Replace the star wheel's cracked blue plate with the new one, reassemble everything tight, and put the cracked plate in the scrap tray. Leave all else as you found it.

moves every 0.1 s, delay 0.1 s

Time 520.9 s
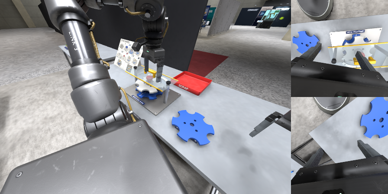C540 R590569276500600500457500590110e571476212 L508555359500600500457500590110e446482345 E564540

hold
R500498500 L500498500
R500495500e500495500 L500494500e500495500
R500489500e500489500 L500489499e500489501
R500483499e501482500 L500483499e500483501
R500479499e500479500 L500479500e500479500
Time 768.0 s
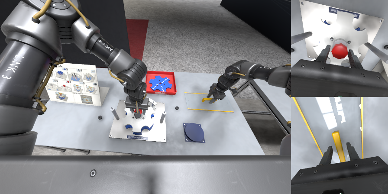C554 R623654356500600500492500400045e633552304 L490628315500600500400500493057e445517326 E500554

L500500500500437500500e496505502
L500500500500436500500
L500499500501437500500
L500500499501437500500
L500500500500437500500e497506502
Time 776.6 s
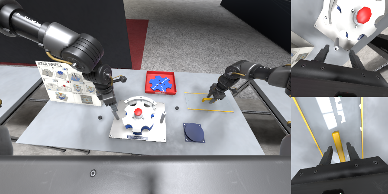C554 R623654355500600500492500400045e633552304 L455610318501600500554500416064e405504315 E500554

L469500502500449501500e467508490
L469502502500448500500e463515490
L468505502500448500500
L468508503500448500500e468520490
L469512503500449500500e467524490
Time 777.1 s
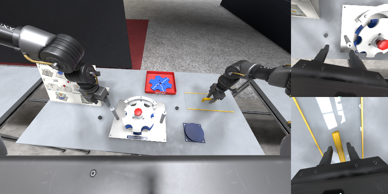C554 R623654356500600500492500400045e633552304 L439612319500600500600500491064e388510310 E500554

L469518503500448500500
L469524502500449500500e470533490
L471534502500451500500e474539493
L473544502500455500500
L479549502500466501500e485545499
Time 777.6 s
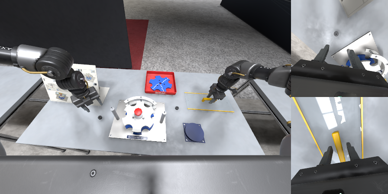C554 R623654356500600500492500400045e633552304 L424626321501600500571499571064e373527305 E500554

L486550501500476501500e489547500
L492543500500486500500e495536501
L496534500500493500500
L499524500501498500500
L500518500
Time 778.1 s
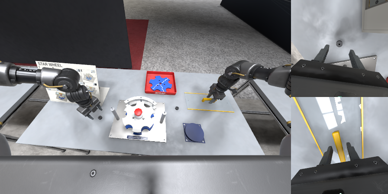C554 R623654355500600500492500400045e633552304 L420647321500600500551500586064e371545306 E500554

L500511500
L500506500500500500500
hold
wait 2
R500500500500500500460
R500500500500500500460
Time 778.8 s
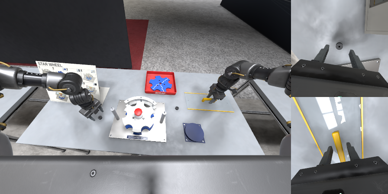C554 R623654356500600500492500400045e633552304 L420650321500600500551500586064e371547307 E500554

R500500500500500500460
R500500500500500500460
hold
hold
R500497500
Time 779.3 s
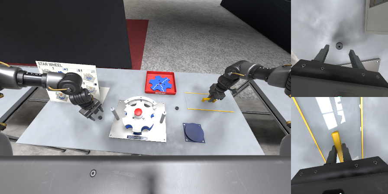C554 R623654356500600500492500400018e633552304 L420650321500600500551500586064e371547307 E500554

R500492500
R499481500
R497466499
R492453498
R485447495
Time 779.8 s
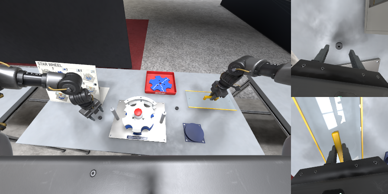C554 R622643355500600500492500400018e635545302 L420650321500600500551500586064e371547306 E500554

R477447493
R469452491
R462457489e495471500
R456463486e491469503
R451469485e487470506
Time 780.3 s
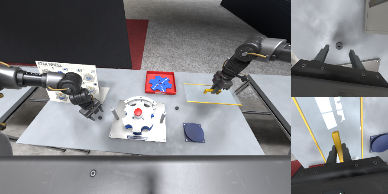C554 R606620350500600501492501400018e634531300 L420650321500600500551500586064e371547306 E500554

R448474484e482472510
R447478484e480477512
R445482483e478483515
R444485483e475487517
R444488483e472489519
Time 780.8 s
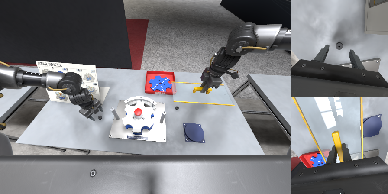C554 R580610342500600501492501400018e625521306 L420650321500600500551500586064e371547306 E500554

R444490483e467490521
R444492482e465490521
R443494482e459492522
R443495482e458493521
R443496482e453493520
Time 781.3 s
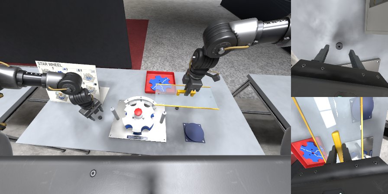C554 R551606334500600501492501400018e606516317 L420650321500600500551500586064e371547306 E500554

R444498482e451494518
R443498483
R443499483
R444499483
R445499482
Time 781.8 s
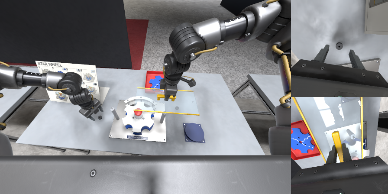C554 R523606325500600500492500400018e579515325 L420650321500600500551500586064e371547306 E500554

R445499482e445499504
R445500483e444499501
R450500485e449500498
R459500487e459502497
R469501490e468502496
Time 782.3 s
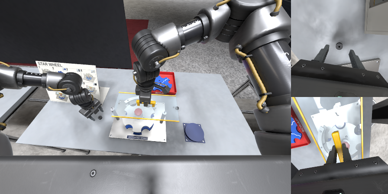C554 R497607317500600500492500400018e553515326 L420650321500600500551500586064e371547306 E500554

R479501493
R487501495
R493501497
hold
R500500500
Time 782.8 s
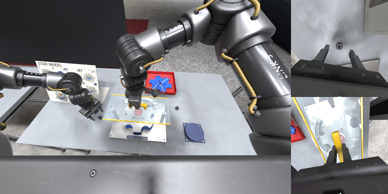C554 R490608315500600500492500400018e546516325 L420650321500600500551500586064e371547306 E500554

hold
hold
hold
L500501500500500500478
R500500500 L500503500
R500502500 L501504499
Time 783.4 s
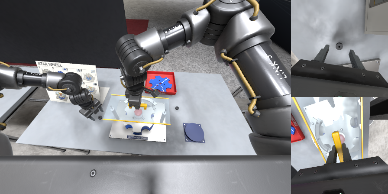C554 R490609315500600500492500400018e546517325 L420650321500600500551500586062e371547307 E500554

R500504500 L501505499
R500504500 L500505500
R500504500 L500506500
R500504499 L500506499
R501504499 L500505499
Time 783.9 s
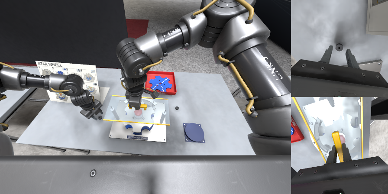C554 R490611315500600500492500400018e546519325 L420653321500600500551500586042e372549307 E500554

R501504499 L500505499
R500504500 L500505499
R500505500 L501506499
R500505500 L501505500
R500504500 L500505500
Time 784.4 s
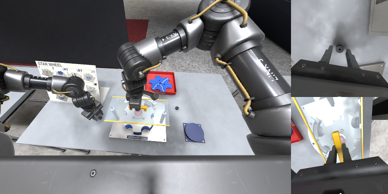C554 R490614315500600500492500400018e545521326 L420656320500600500551500586042e372551307 E500554

R500504499 L500505500500499500500
R500503499 L500506500
L500506500
L500504500
R501499500 L500502499
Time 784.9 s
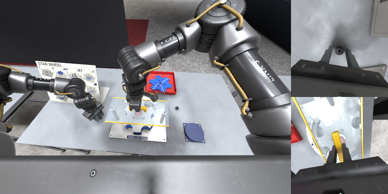C554 R490616315500600500492500400018e545522326 L420659321500600500550500587042e372554307 E500554

hold
hold
hold
R500500500500500500527
hold
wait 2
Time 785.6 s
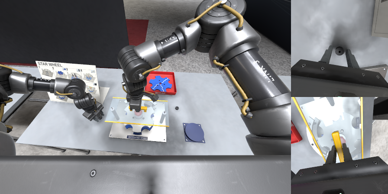C554 R490616315500600500492500400035e545523327 L420659320500600500550500587042e372554307 E500554

hold
hold
R500498499
R500492499
R500484500
R501475500
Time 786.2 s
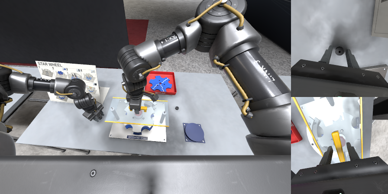C554 R490614315500600500492500400045e546520326 L420659320500600500550500587042e372554307 E500554

R505472501500494500500
R515478505500483500500e517478495
R526487509499470500500
R536495513499458500500
R542499515500450500500
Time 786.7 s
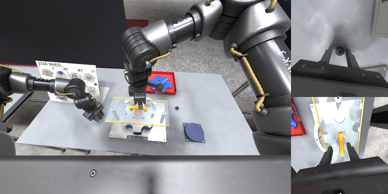C554 R497604318500600500522500402045e557511325 L420659321500600500550500587042e372554307 E500554

R544503515500447500500
R544504515500447500500e539494497
R543506515500447500500 L500500500
R544507515501446500500
R544510515501447500500
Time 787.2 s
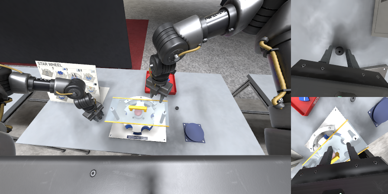C554 R519606326500600499591500459045e577510324 L420659321500600500550500587042e372554307 E500554

R545513515500447500500
R544517515500447499500e534507495
R543521515500446500500e532509495
R542526515501447500500
R541533515501449500500
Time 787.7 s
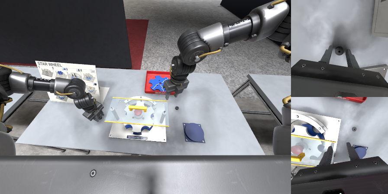C554 R542614333500600499587501549045e595515321 L420659321500600500550500587042e372554307 E500554

R538541513500455500500
R532545511500462500500e521537502
R524548508501471500500e516542503
R516546505501480500500e512545503
R510541503500488500500e507540503
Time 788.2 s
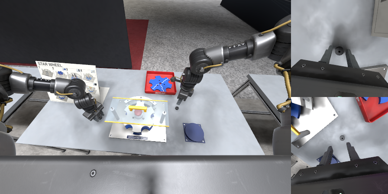C554 R558636339500600500537500593045e605533322 L420659321500600500550500587042e372554307 E500554

R505532501500493500500e504530502
R502523500501497500500
R500515500
R499507501
R499503500
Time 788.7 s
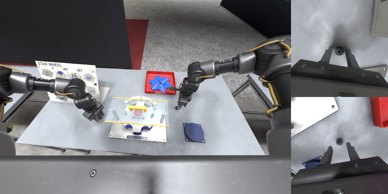C554 R560649340500600500529500596045e606543323 L420659321500600500550500587042e372554307 E500554

hold
hold
R500500500
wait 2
R500504500
R500510500
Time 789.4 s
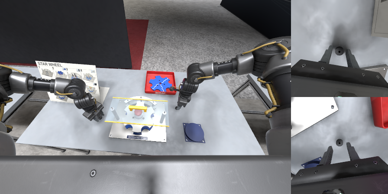C554 R560650340500600500529500596045e606544323 L420659321500600500550500587042e372554307 E500554

R500516500500499500500e499516501
R500518500e502522499
R500517500e501521499
R500512500
R500506501
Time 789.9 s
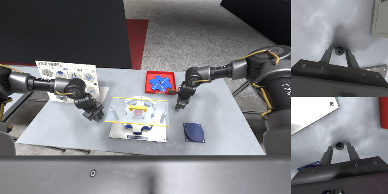C554 R559658340500600500528500596045e606552323 L420659321500600500550500587042e372553307 E500554

R500504499
hold
hold
hold
R500500500500500500460 L500500500500500500460
R500500500500500500460 L500500500500500500460
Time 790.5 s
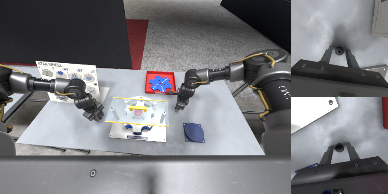C554 R559659340500600500528500596045e606553323 L420659321500600500550500587042e372554307 E500554

R500500500500500500460 L500500500500500500460
R500500500500500500462 L500500499500500500469
hold
hold
R500497500 L500496500
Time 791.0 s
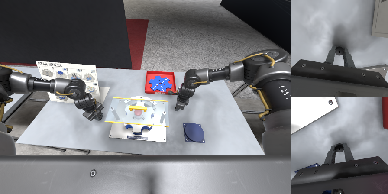C554 R559660340500600500528500596026e606553323 L420659320500600500550500587026e372554307 E500554

R500492500 L500491500
R500481500 L500479500
R500469499 L501466500
R498458498 L503454500
R495450496500498500500 L505447499e499461497
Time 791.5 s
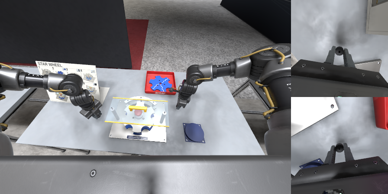C554 R559648339500600500528500596026e608545322 L420647320500600500550500587026e370546306 E500554

R492447493499496500500 L509445498e504458499
R488447489499495500500 L514444499e507458500
R483451485499493500500 L521448498e514462504
R477455480500490499500 L529452498e522464509
R471463475500488499500 L537464497e532469516
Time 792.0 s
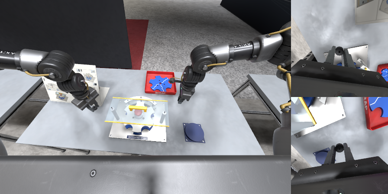C554 R552622333500600500517500598026e606527321 L429619320500600500550500587026e375525307 E500554

R465471471499486500500 L545476497
R463481469499485500500e467480507 L545488496
R463490469499484500500e461485508 L540495497
R466496471499486500500 L531499497
R470498475499488501500 L521501498
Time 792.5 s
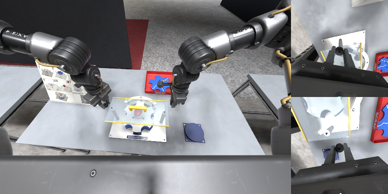C554 R534613318501600500492500600026e588517324 L449613318500600500550501587026e394518317 E500554

R478499482500491501500 L512502499
R486500488500494500500 L506503500
R492501492500497500500
R496502496
R499502499
